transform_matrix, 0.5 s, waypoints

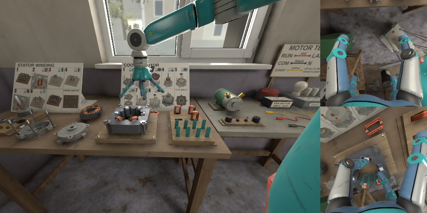R 539 -304 120, 1 0 -100, -93 37 -1, 30, tips 0 -23 123, 95 0 110, 0 21 123, -95 0 110. L 464 168 419, 0 0 -100, 0 -100 0, 126, tips 0 73 123, 73 0 123, 0 -73 123, -73 0 123. Head -41 26. Camera 146 -61 291, 67 -59 -44, -66 -75 0
right matrix: -0.372 -0.928 0.010 0.539 -0.928 0.372 -0.004 -0.304 0.000 -0.011 -1.000 0.120; gripper: 0.030; thumb: 0.000 -0.023 0.123; index: 0.095 0.000 0.110; middle: 0.000 0.021 0.123; ring: -0.095 0.000 0.110
left matrix: 1.000 0.000 -0.002 0.464 0.000 -1.000 -0.001 0.168 -0.002 0.001 -1.000 0.419; gripper: 0.126; thumb: 0.000 0.073 0.123; index: 0.073 0.000 0.123; middle: 0.000 -0.073 0.123; ring: -0.073 0.000 0.123
head: -0.721 0.458

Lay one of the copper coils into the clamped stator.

right matrix: -0.677 -0.736 0.007 0.462 -0.736 0.677 -0.002 -0.460 -0.003 -0.006 -1.000 0.081; gripper: 0.036; thumb: 0.000 -0.024 0.123; index: 0.096 0.000 0.109; middle: 0.000 0.024 0.123; ring: -0.096 0.000 0.109
left matrix: 1.000 0.001 -0.002 0.464 0.001 -1.000 -0.001 0.168 -0.002 0.001 -1.000 0.419
